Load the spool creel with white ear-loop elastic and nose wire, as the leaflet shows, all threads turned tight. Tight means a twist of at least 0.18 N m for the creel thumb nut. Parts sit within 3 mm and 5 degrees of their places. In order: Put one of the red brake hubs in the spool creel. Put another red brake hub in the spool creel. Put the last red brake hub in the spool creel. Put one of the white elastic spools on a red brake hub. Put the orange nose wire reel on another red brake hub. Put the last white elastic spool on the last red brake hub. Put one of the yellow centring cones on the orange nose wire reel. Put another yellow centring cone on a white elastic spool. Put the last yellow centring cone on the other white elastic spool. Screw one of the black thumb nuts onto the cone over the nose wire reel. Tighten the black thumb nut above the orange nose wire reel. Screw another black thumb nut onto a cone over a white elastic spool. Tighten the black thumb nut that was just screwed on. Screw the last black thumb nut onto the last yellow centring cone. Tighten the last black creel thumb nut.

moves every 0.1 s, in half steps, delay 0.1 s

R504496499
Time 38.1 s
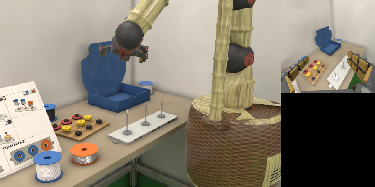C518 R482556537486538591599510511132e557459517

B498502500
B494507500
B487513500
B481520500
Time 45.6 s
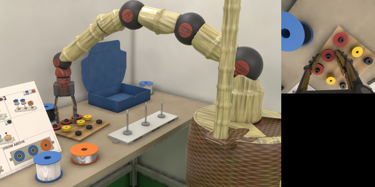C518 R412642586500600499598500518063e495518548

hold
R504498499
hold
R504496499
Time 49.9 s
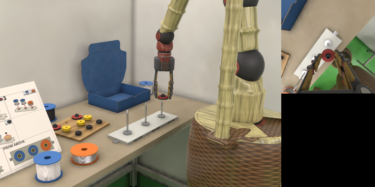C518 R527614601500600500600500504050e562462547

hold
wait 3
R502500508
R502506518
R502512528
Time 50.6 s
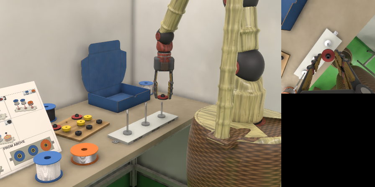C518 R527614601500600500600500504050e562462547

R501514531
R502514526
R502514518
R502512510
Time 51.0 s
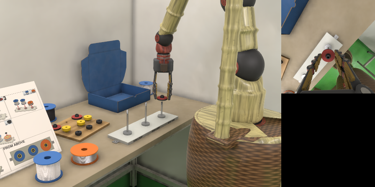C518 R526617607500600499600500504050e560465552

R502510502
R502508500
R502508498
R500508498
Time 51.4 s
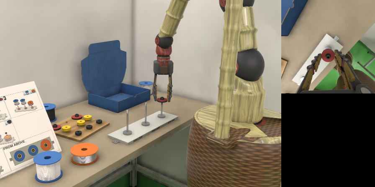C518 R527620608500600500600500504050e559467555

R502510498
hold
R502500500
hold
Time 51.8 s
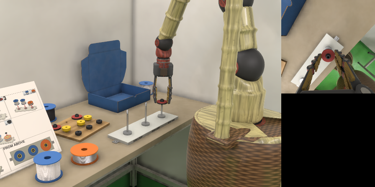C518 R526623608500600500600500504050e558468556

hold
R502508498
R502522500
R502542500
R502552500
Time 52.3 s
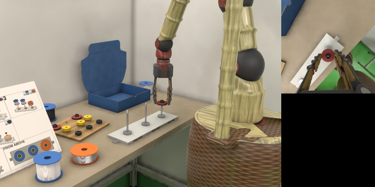C518 R526625608500600500600500504050e557469557

R502556498
R502548498
R502534498
R502520498
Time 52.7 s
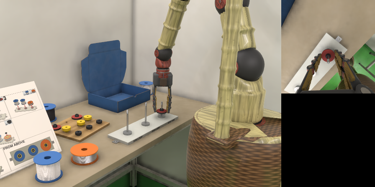C518 R526636608500600500600500504050e554476564

R502508500
R502500498500500500514
hold
hold
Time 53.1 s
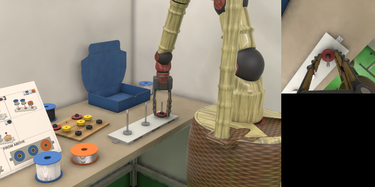C518 R526639608500600500600500504050e553478565

R502498500
hold
hold
hold
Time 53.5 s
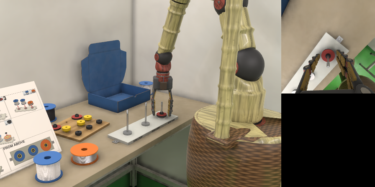C518 R526639608500600500600500504064e553478565

hold
R502482498
R502466498
R500442500
R500424498
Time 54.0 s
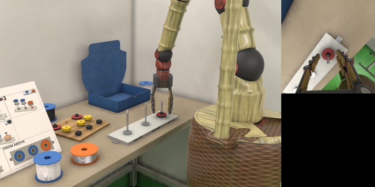C518 R527635608500600500600500504064e554476564

R493404497500498500500
R482400492500496500500
R448426485504488501500
R414464474508480500500
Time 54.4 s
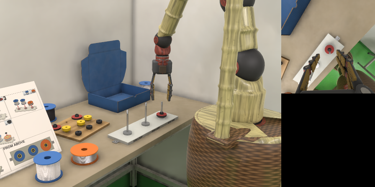C518 R524617607500600501600500506064e559466553

R393494468515474501500
R387502469517474502500
R390506467517476504500
R392506466520478508500
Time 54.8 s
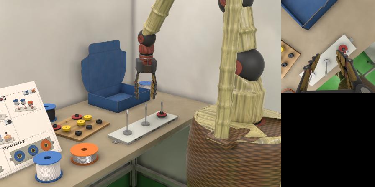C518 R502616601498599511597499523064e551465546

R394508466520478508500
R393508468518478508500
R391508469516480509500
R391508469516480509500
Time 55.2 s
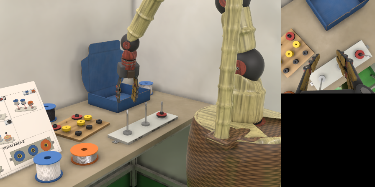C518 R480618594492597523593499538064e541468540

R392508466510480508500
R394508466501482504500
R393508468494484499500
R392510466489484496500
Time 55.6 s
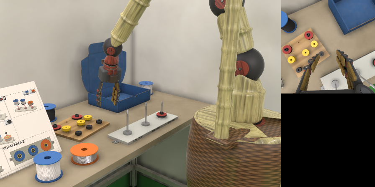C518 R457620587486595527587499549064e530474536

R392510466484484493500
R394508464482484492500
R394506466481486490500
R394506466481486490500
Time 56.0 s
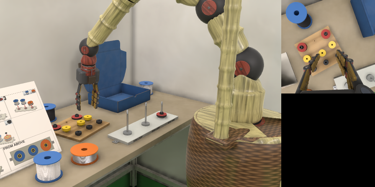C518 R435622580490598515581499558064e517483537

R392506466482486492500
R394508466484488491500
R405510469486490493500
R420512472490492494500
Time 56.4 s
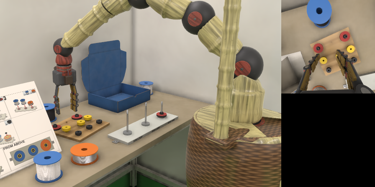C518 R413624573498600504576499565064e502499538

R449516482494494499500
R473522489
R493520497498498502500
R500512500
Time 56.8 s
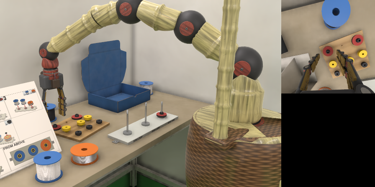C518 R403629569500600500574500568064e493512538

R500504502
hold
hold
hold
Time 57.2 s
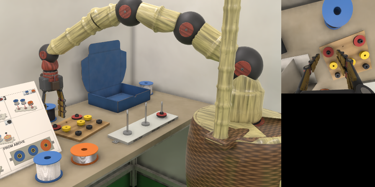C518 R402630569500600499573500568064e493514538

hold
hold
R506494499
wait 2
R504496501
hold
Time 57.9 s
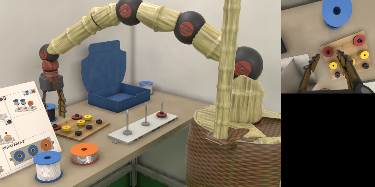C518 R403630569500600500573500568064e493514538

hold
hold
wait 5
R503508497
R503522497
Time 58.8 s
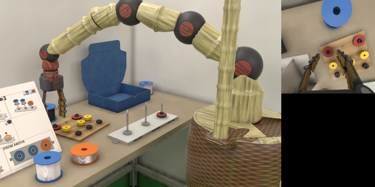C518 R403630570500600500573500568064e493514538

R505536497
R504542499500502500500
R504538499
R504528499
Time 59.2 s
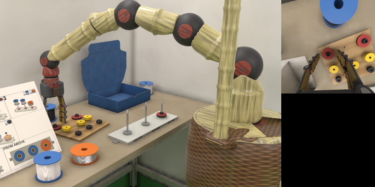C518 R403639569501600499574500567064e491518539

R504512499
hold
hold
R502494500500500500475
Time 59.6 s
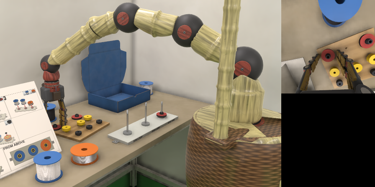C518 R403642569500600499574500567064e491520539

hold
hold
hold
hold
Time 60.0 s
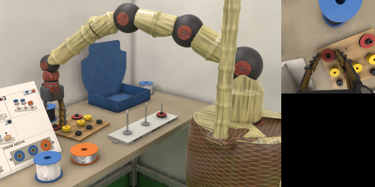C518 R403642569500600499574500567056e490520539

hold
hold
hold
hold
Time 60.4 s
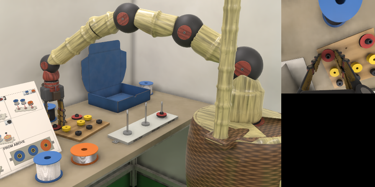C518 R403642569500600499574500567050e491520539

hold
R504482499
R506464499
R510436500502500502500
R523420501
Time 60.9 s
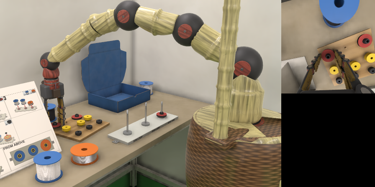C518 R403637569500600500574500567050e491518539

R547412502505502505500
R575420504508506507500
R599440505512508510500
R612456506517508511500
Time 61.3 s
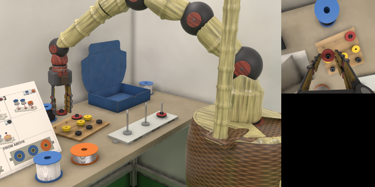C518 R414622570495600504576501565050e500500536

R618470507519510514500
R616470507521510514500
R619472509521510512500
R616472507518512508500
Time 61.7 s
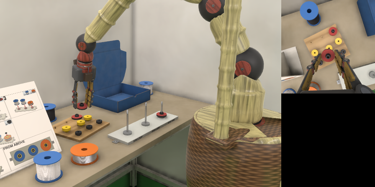C518 R437616572485597518579501561050e518479531

R616474507511512506500
R616472505502514500500
R618472507492514493500
R620472507485514489500
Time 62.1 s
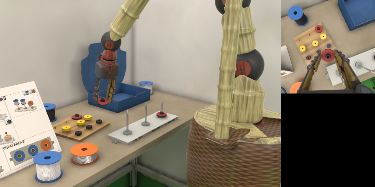C518 R461611573483595525584501554050e535468527

R620474505479516486500
R617474503477518487500
R615472504477518487500
R615474504477518489500
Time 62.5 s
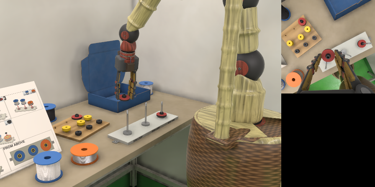C518 R484606575493599513590501544050e548460528

R609476503479518490500
R595482504484516493500
R568500504490512494500
R541516501495508495500
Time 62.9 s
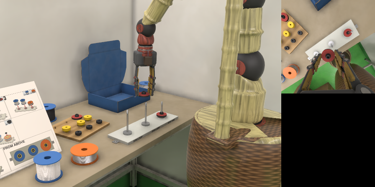C518 R505602576498600501594501533050e560456528

R519520502
R506512501
R502504500
hold
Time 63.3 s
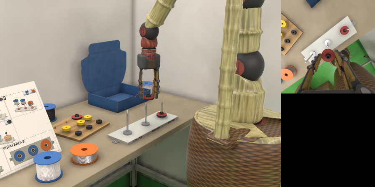C518 R508606576501600500595499530050e559457531

hold
hold
hold
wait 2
R502502508
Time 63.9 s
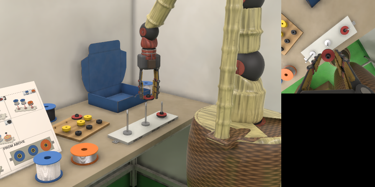C518 R508606576501600500595499530050e559457531

R498508517
R493512526
R492514530
R495516526
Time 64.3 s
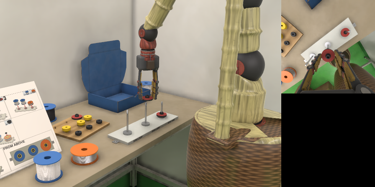C518 R507609580501600500595499530050e557459533

R498514519
R500510508
R502508502
R502508500
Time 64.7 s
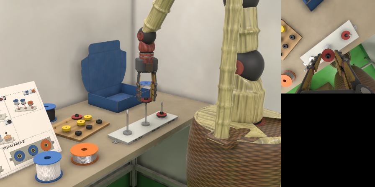C518 R506612583501600500595499530050e554461537

R502510500
R502510500
R502510500
hold
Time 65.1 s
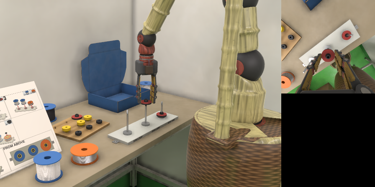C518 R506615583501600500595499530050e553462538

hold
hold
hold
R504508499
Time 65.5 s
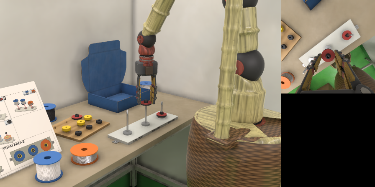C518 R506615583501600500595500530050e552463539

R504522499
R504540499
R502554502
R502566500
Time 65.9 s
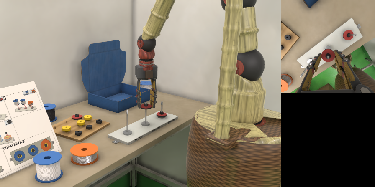C518 R506621583501600500595499530050e550465541

R504570499
R504562499
R504548499
R502532500
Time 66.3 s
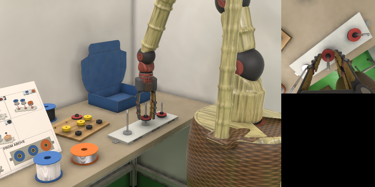C518 R506635583501600499595499531050e543473548

R502520500
hold
R504500499500500502514
hold
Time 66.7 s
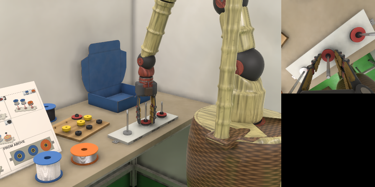C518 R506639583500600500595500531050e540476550

hold
R502498500
hold
hold
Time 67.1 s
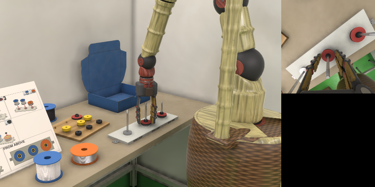C518 R506639583500600500595500530057e541476551

hold
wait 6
R500498500
hold
hold
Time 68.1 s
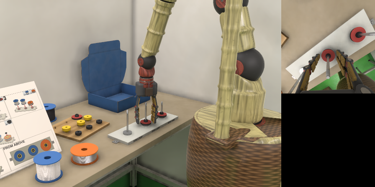C518 R506639583500600500595500530064e540476551

hold
R504482499
R504464499
R502438500
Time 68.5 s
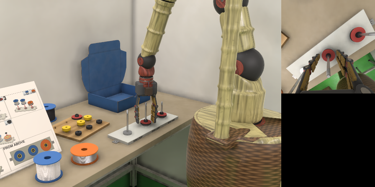C518 R506638583500600500595500530064e541476550

R502418500
R502398502
R500388502
R483390506500498500500
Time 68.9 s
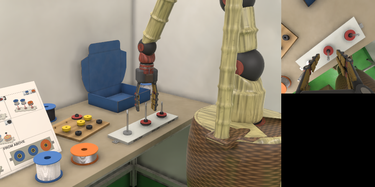C518 R506621583499600500595500530064e549467543

R459406511504494499500
R427448520509490502500
R401490526515488505500
R389520528520488508500
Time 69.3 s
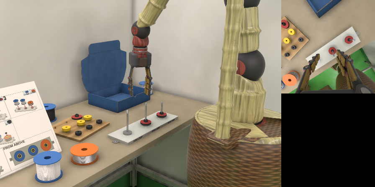C518 R496606585498600505594500535064e553460535

R388526529523488509500
R389526528523490511500
R391526528519490510500
R391528526510490506500
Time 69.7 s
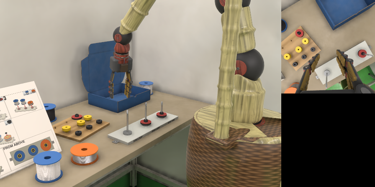C518 R472611591492598519591499542064e541467537

R389528526500490502500
R387530527489492498500
R389530526482492494500
R391530526480492492500
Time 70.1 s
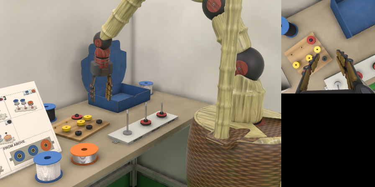C518 R449617596492598516588499547064e526478542

R393528523480492492500
R402526521482494494500
R416526518487496495500
R443528512491496498500
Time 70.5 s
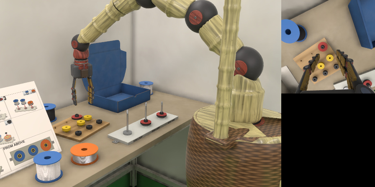C518 R428624601500600503586499551064e509498551

R469528507
R490522502
R500512500
R504506499
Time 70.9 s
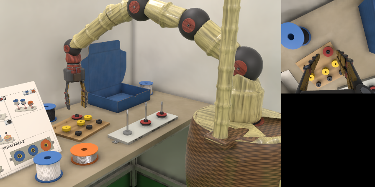C518 R421629602501600500585500553064e503511555

hold
hold
hold
hold
hold
